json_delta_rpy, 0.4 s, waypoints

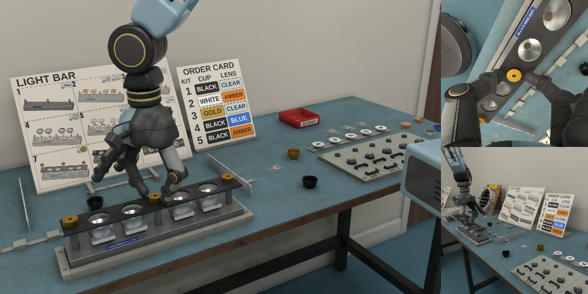R 460 560 909, 0 0 -100, 78 63 0, 36, tips 0 -31 176, 30 124 157, 0 29 178, -30 123 159. Base. Camera -289 663 1308, 88 -28 -39, -32 -95 -4

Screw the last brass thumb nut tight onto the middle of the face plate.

{"arm": {"position": {"x": -0.1, "y": -0.4, "z": -0.5}, "rotation": {"roll": 0.3, "pitch": 0.0, "yaw": 47.7}, "grip": 0.23, "thumb": {"thumb_x": 0.0, "thumb_y": 0.1, "thumb_z": 0.1}, "index": {"index_x": 0.0, "index_y": -0.3, "index_z": 0.4}, "middle": {"middle_x": 0.0, "middle_y": 0.1, "middle_z": -0.1}, "ring": {"ring_x": 0.0, "ring_y": 2.9, "ring_z": -2.8}}, "base": {"forward": 0.1, "left": 0.2, "turn_left": 0.0}}
